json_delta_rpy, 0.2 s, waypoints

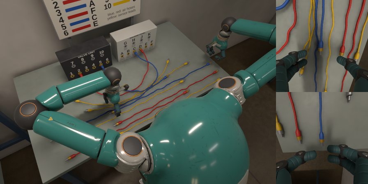R 358 -530 71, 1 -8 -100, 100 0 1, 21, tips 0 -20 130, 12 18 131, -12 19 131. L 358 166 70, 2 8 -100, -100 1 -2, 67, tips 0 43 143, 12 -41 145, -12 -42 145. Base. Camera -64 307 850, 46 -31 -83, -53 -85 3

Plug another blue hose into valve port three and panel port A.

{"right": {"position": {"x": 0.0, "y": 0.1, "z": 0.0}, "thumb": {"thumb_x": 0.0, "thumb_y": -0.5, "thumb_z": 0.4}, "index": {"index_x": 0.0, "index_y": 0.5, "index_z": -0.1}, "middle": {"middle_x": 0.0, "middle_y": -0.4, "middle_z": 0.1}}, "left": {"grip": 0.57, "thumb": {"thumb_x": 0.0, "thumb_y": 1.5, "thumb_z": 2.1}, "index": {"index_x": 0.0, "index_y": -3.0, "index_z": 2.2}, "middle": {"middle_x": 0.0, "middle_y": -2.5, "middle_z": 2.2}}, "base": {"forward": 0.1, "left": 0.0, "turn_left": 0.0}}
